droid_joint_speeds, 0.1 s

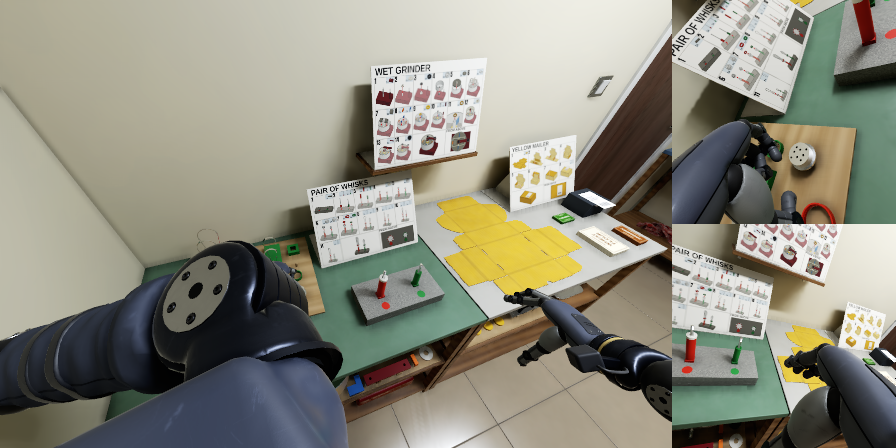R joints 62 21 -74 94 -117 44 -158, 522 110 279, -8 36 -93, 62 75 23, 96, tips 15 -12 123, 21 106 124, 4 106 125, -13 107 122, -28 104 102. L joints -67 23 43 118 44 -35 12, 160 530 112, 0 -1 -100, -87 -50 1, 22, tips 16 -21 107, 17 -72 108, 6 -43 75, -10 -40 66, -22 -40 59. Torso joints 831. Base. Head 61 42. Camera 90 73 770, 36 65 -67, 88 -48 0

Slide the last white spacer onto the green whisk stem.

[-0.02, 0.00, -0.01, -0.01, -0.01, -0.02, -0.01, 0.00, 0.000, 0.000, 0.000, 0.000, 0.000, 0.000, 0.000, 0.000, 0.000, 0.000, 0.000, 0.000, 0.000, 0.000, 0.000, 0.09, 0.04, 0.14, -0.90, 1.63, 0.22, -2.00, 0.77, 0.000, 0.000, 0.000, 0.000, 0.000, 0.000, 0.000, 0.000, 0.000, 0.000, 0.000, 0.000, 0.000, 0.000, 0.000, 0.010, 0.000, 0.000, 0.00, 0.00, 0.00]
